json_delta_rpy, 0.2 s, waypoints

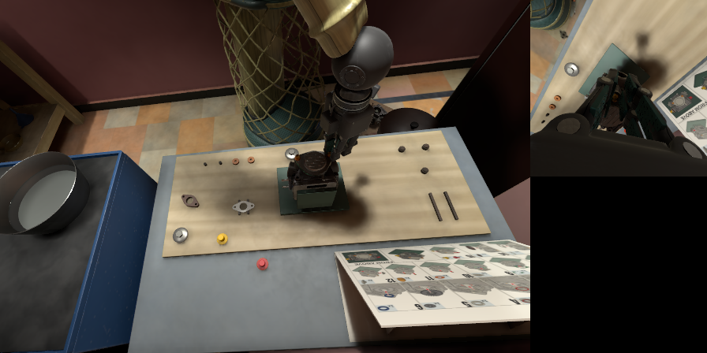R 649 -517 179, 0 0 -100, 92 -39 0, 14. Camera 785 -843 670, -39 29 -87, 74 67 -10

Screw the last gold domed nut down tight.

{"arm": {"position": {"x": -3.1, "y": 1.7, "z": 0.5}, "rotation": {"roll": 0.0, "pitch": 0.0, "yaw": 8.5}}}
